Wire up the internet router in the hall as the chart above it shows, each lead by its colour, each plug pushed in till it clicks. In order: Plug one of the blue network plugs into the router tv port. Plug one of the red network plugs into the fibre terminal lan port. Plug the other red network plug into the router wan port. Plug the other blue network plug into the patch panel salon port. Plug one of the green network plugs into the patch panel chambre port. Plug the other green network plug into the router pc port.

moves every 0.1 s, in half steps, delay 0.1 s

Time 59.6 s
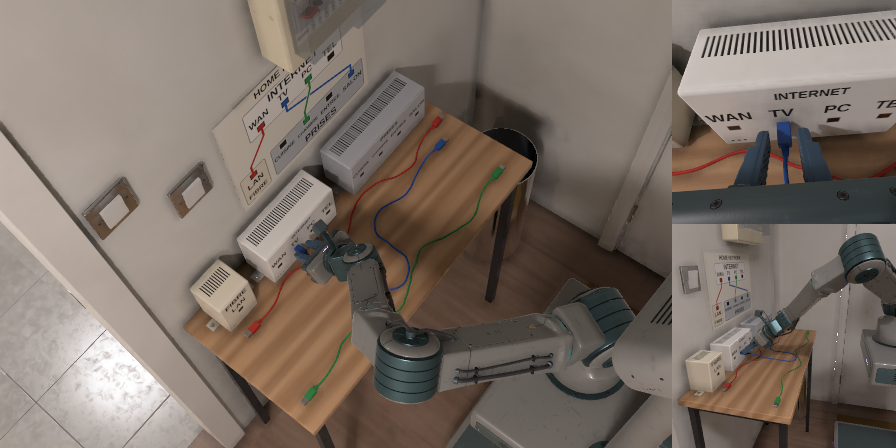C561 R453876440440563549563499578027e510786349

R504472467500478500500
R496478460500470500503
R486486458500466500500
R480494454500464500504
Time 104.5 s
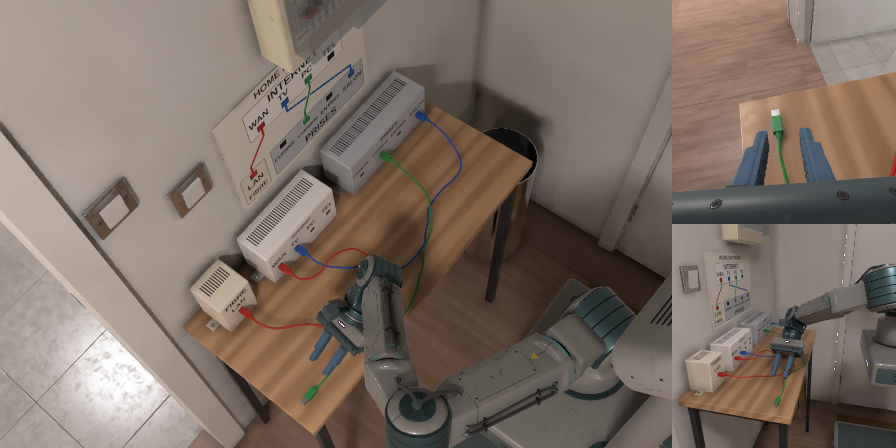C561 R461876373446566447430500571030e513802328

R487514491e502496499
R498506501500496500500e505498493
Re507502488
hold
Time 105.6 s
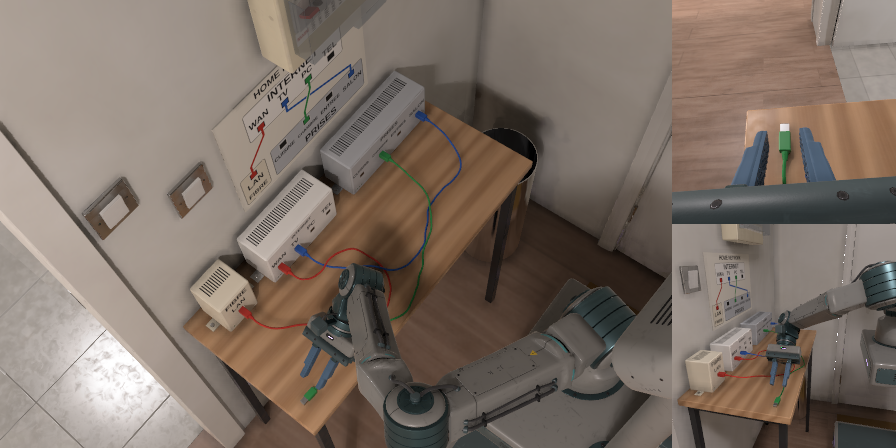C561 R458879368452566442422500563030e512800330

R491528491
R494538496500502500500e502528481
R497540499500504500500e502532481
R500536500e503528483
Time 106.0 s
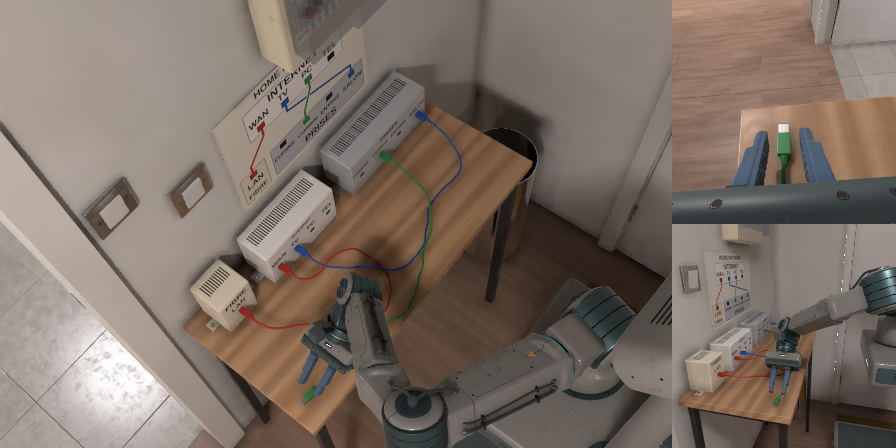C561 R456885366452566443423500564030e511803330

R503528501500502500500e504520485
R502518504e506512484
R502508504e507506483
Re507506483
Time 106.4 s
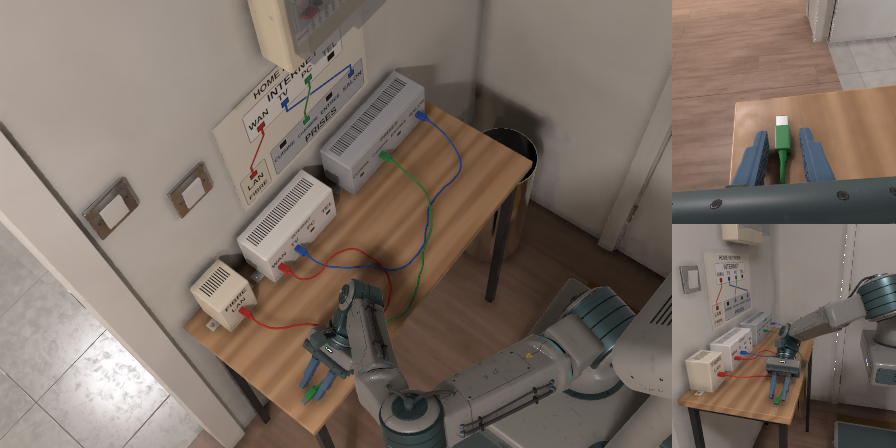C561 R456890366451566443424500565030e511807329

hold
R501502502500500500470
hold
hold
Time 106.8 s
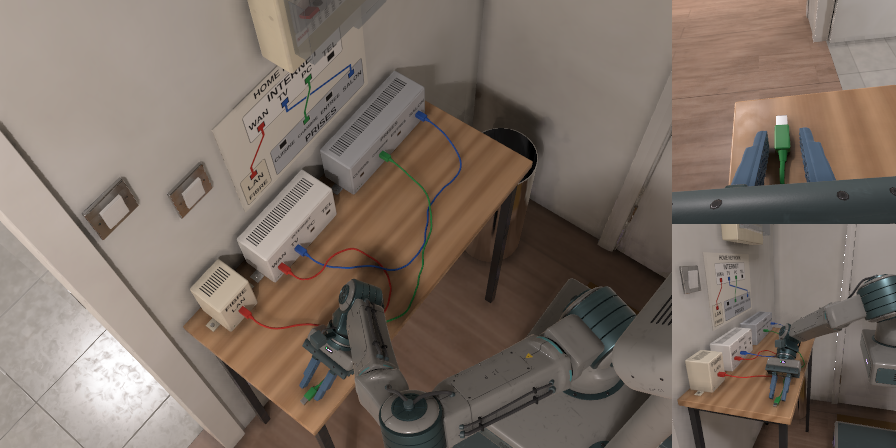C561 R456890366451566443424500565016e510807329

hold
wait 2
R505486502500504500500
R510468502500508500500
R516450510500518500500e532460465
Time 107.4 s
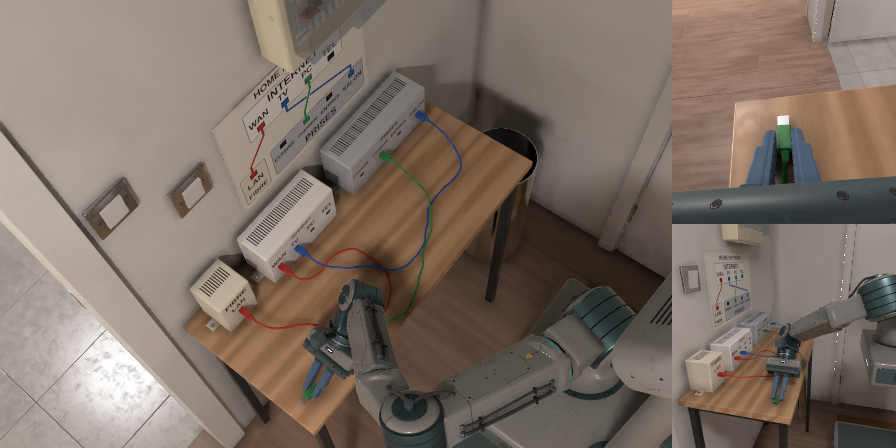C561 R456889366450566444425500566014e511806329

R522442523500528500500e539454461
R525446539500534500500e537452471
R529456555498536501500e528464480
R528468567500536500500e521474488
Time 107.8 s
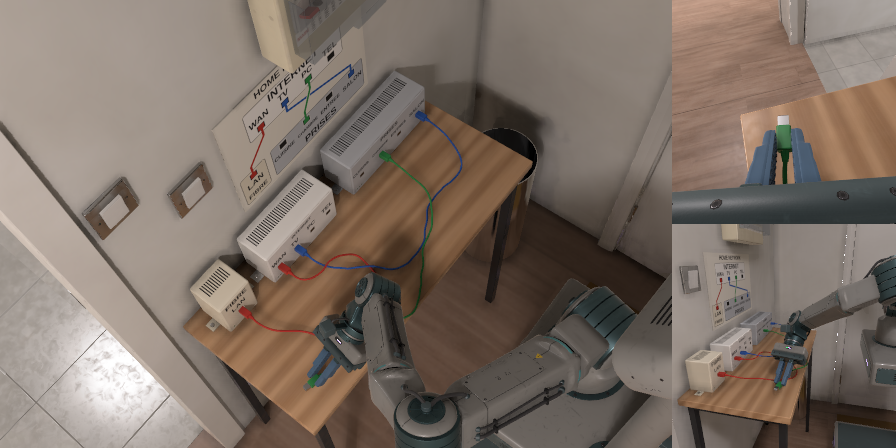C561 R460877370440566454439499579014e516795325

R525478575500536500500e514482491
R524488577500536500500e508490494
R523494580500536500500e505496493
R520496579500536500500e505500493
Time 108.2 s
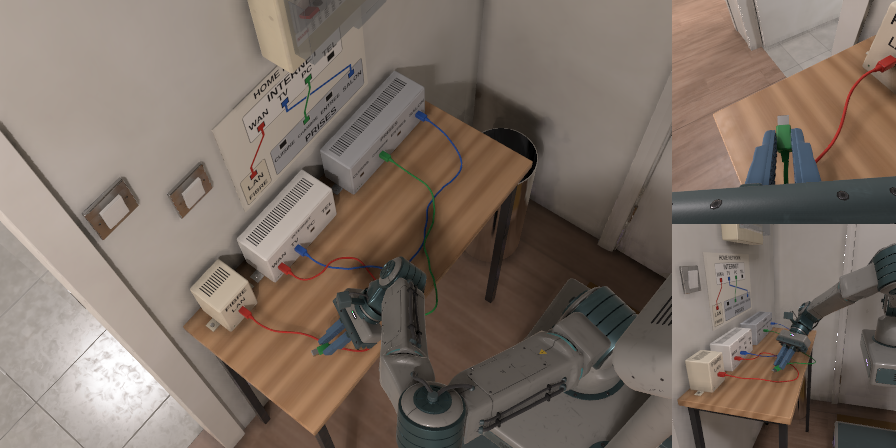C561 R465871385430566472462500593014e517790328

R518500580500536500500e504502494
R517502581500536500500e503504492
R515504582500536500500e501506493
R513508583502536499500e501506488
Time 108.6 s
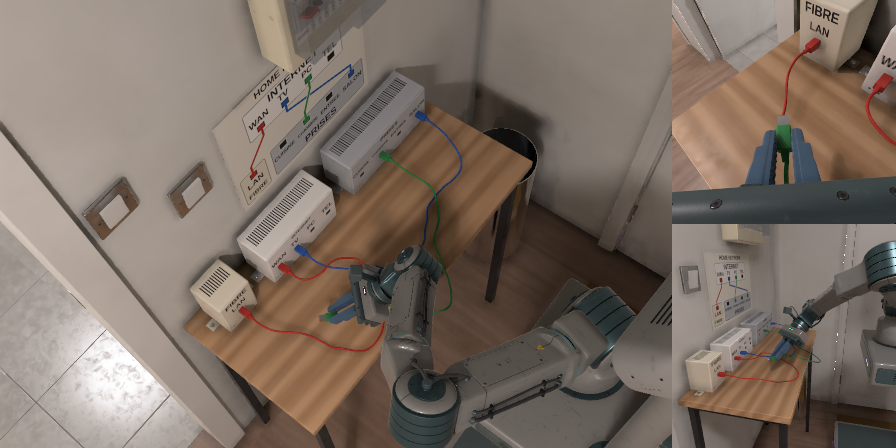C561 R469870402425565492489500599014e514790333

R512508581502536499500e500510491
R509510580500536500500e499512489
R508512581500538500500e500514491
R503514581500538500500e499516489
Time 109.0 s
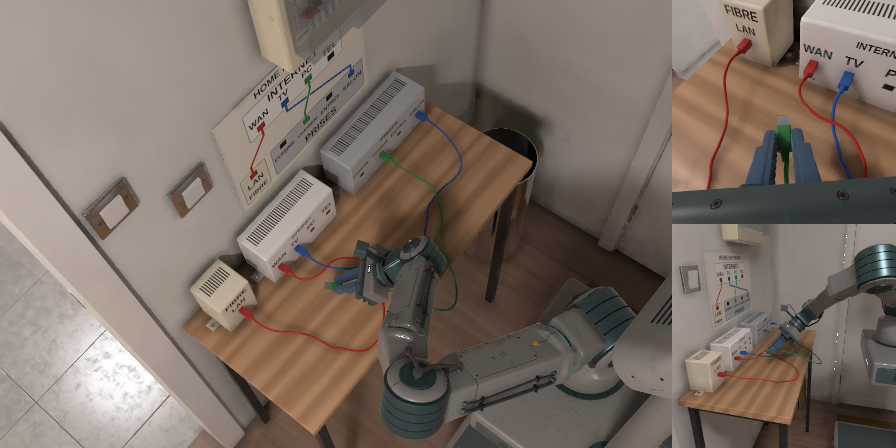C561 R471871419425565512515499599014e511792338

R499514580500536500500e497516490
R493518579499536498500e497518493
R488520577500536500500
R479520568502536499500
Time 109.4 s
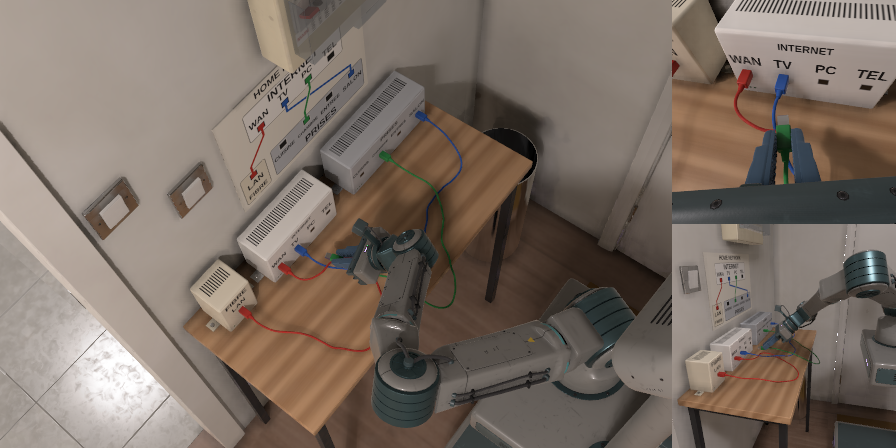C561 R471874436431566532542500591014e508795343

R472520558502534499500
R475516541500524500500
R483512524500512500500
R490506511
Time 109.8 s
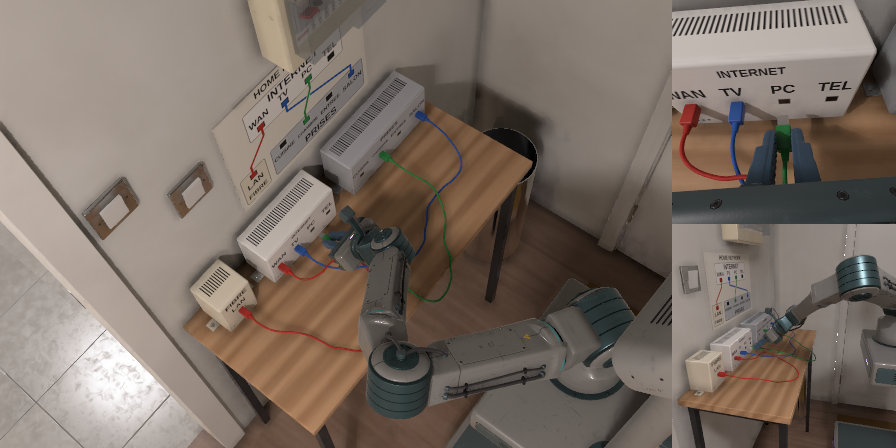C561 R465878448441565547562499579014e506797347

R497504504
hold
hold
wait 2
R498504505e506506475
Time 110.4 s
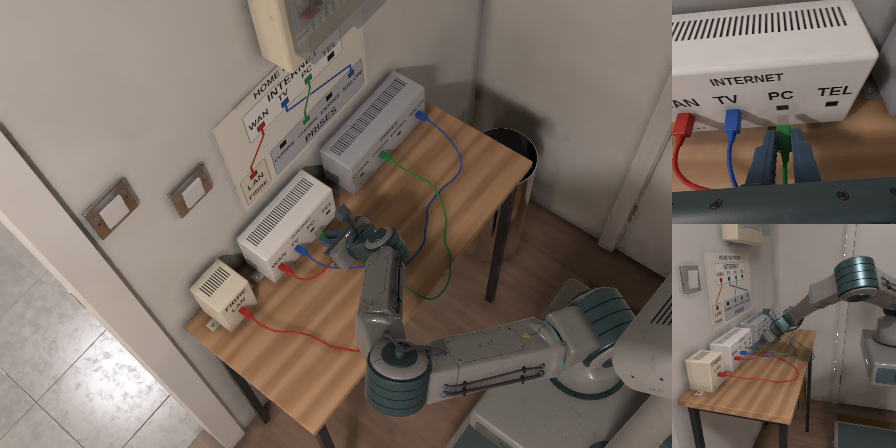C561 R464879449442565548563499578014e505798347

R495504509e505508478
R494504510
R494502510
R493502508
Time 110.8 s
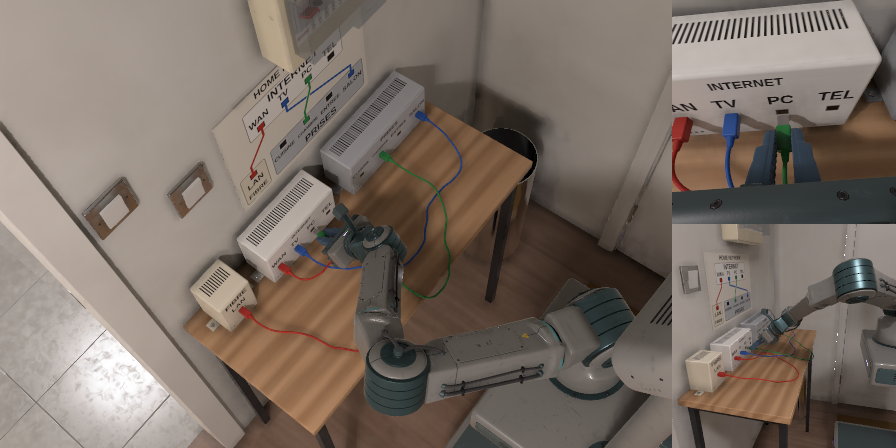C561 R463879450442565548563499578014e505799348

R493502508
R494502510
R494502510
R492502511
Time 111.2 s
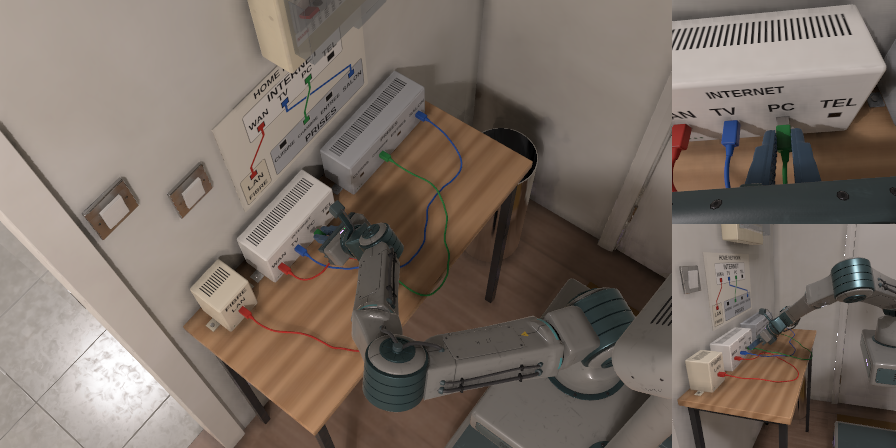C561 R461879451442566548563499578014e505798349

R490502511
R490502511
R488502512
R487502515
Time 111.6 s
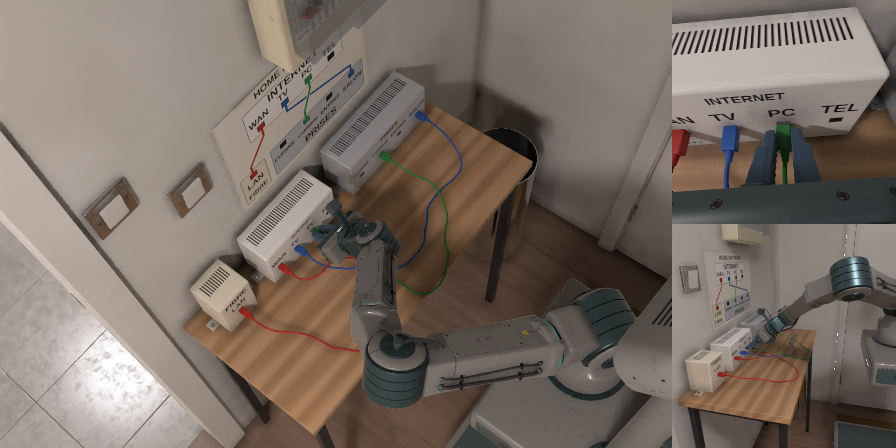C561 R460879452442566548563499578014e504798351

R486502513
R494502510
R496502506
R499502503
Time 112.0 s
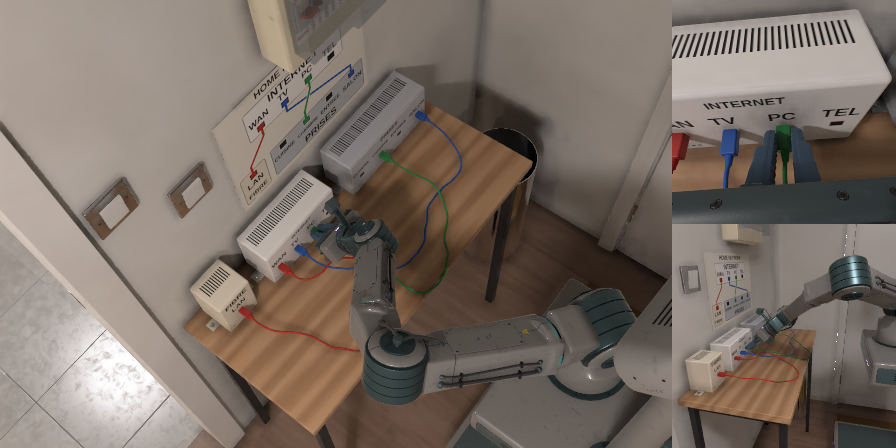C561 R459879453442566548563499578014e504797352

R503502501
R506502499
hold
hold
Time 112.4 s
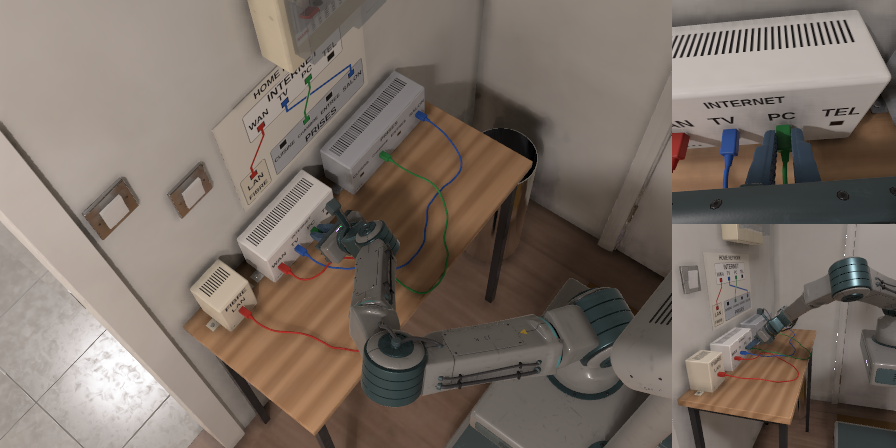C561 R459879453441565548563499578014e504798351

R504502503500500500515
R502502504500500500513
hold
R503502501
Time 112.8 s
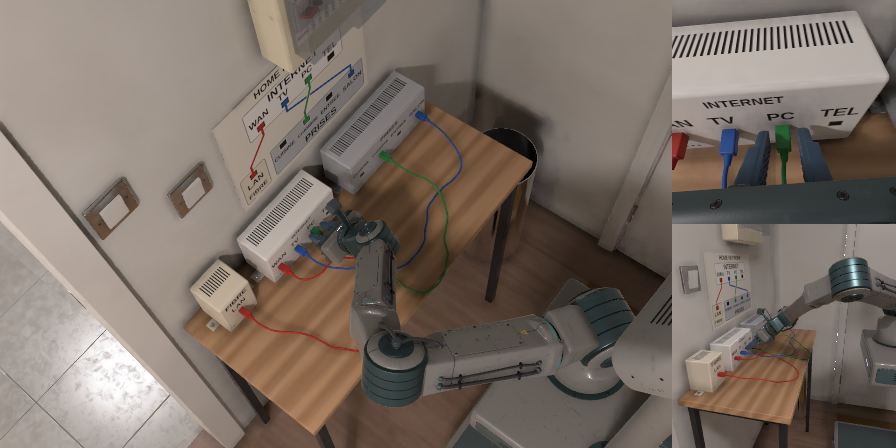C561 R459879453441565548563499578027e504798351

R512488492e514490464
R522470485500500500507e522472458
R533452475e533452449
R540438472500500500525e544440443
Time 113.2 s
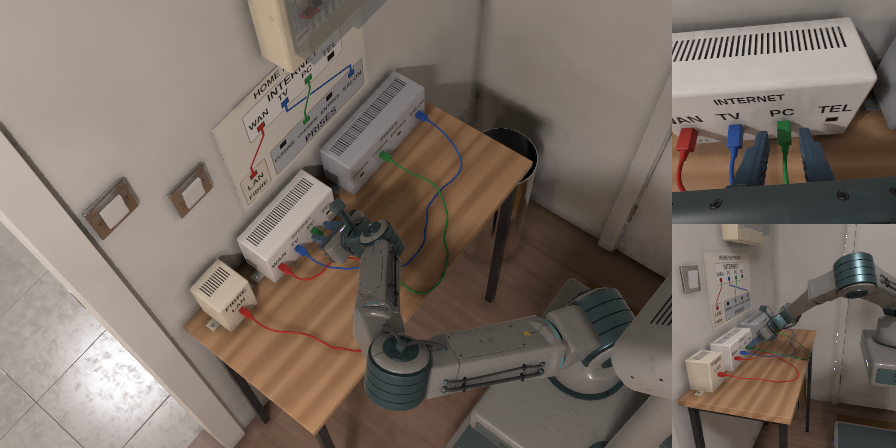C561 R462874450441565548563499578034e506795349

R543432469e552434442
R543432469501502502516
R543434470
R540440472501500502500
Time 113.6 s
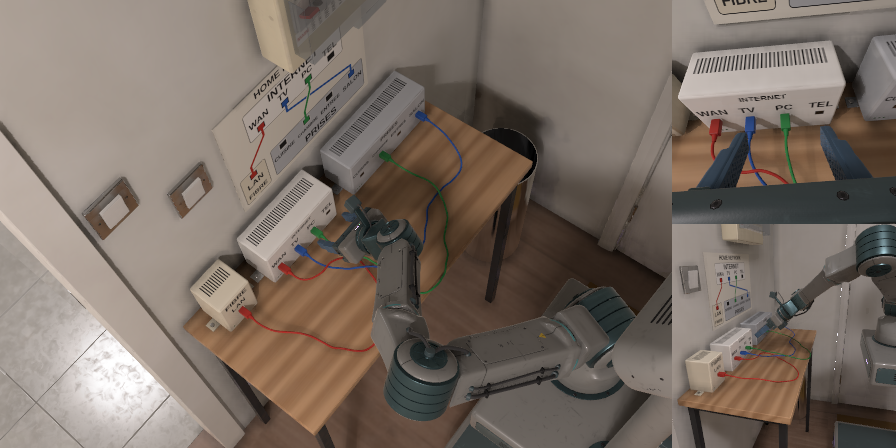C561 R471859443441564549563499577070e515781342

R533452480501500502500
R522470485
R511486495
hold
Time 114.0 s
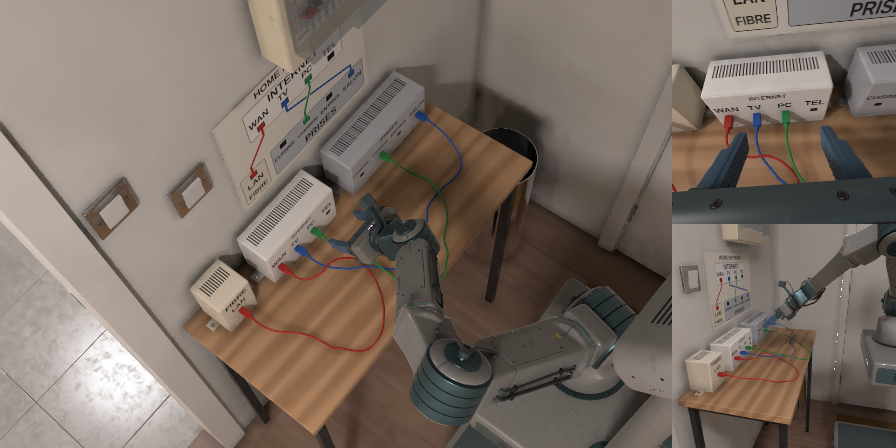C561 R477849438440563550563499577070e525770337

hold
hold
R501504502
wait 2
R501506502
hold
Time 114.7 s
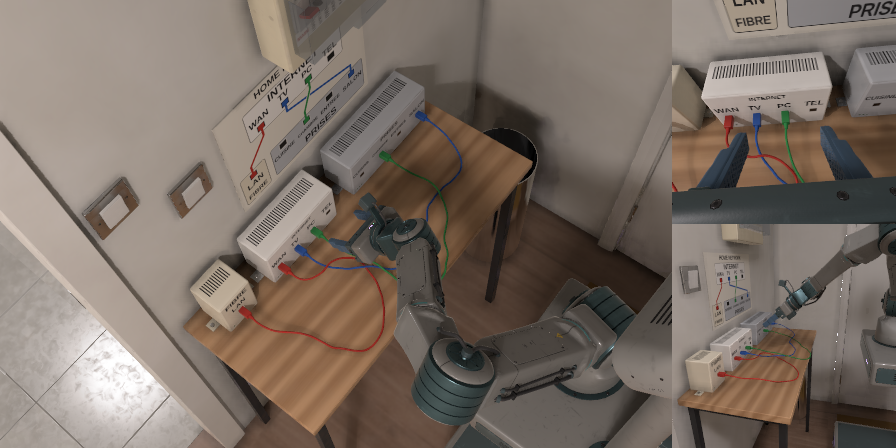C561 R477849438440563550563499577070e525769337

hold
R502502504
hold
hold
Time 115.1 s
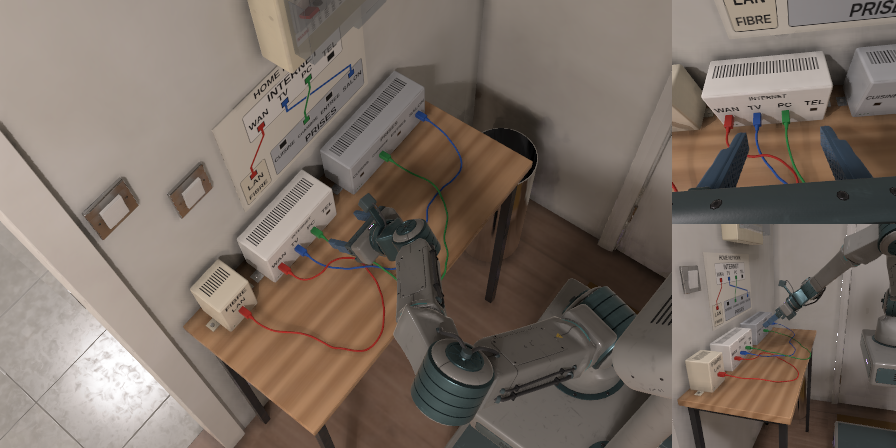C561 R477849438440563550563499577070e525769337

hold
hold
hold
hold
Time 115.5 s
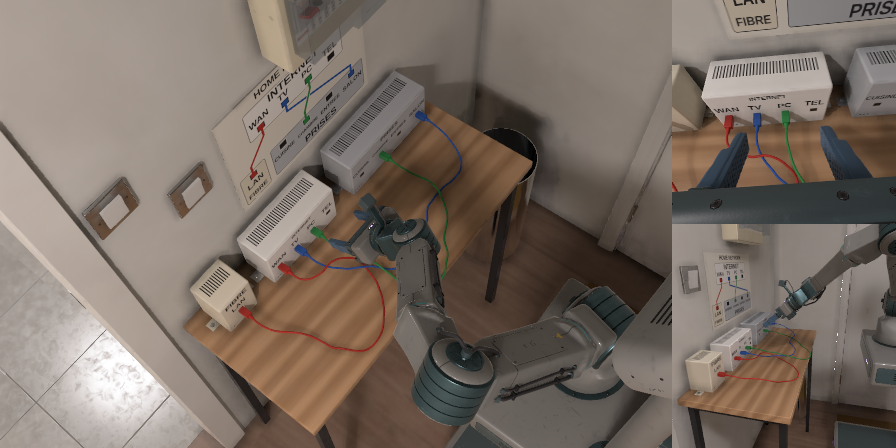C561 R477849438440563550563499577070e525769337

done
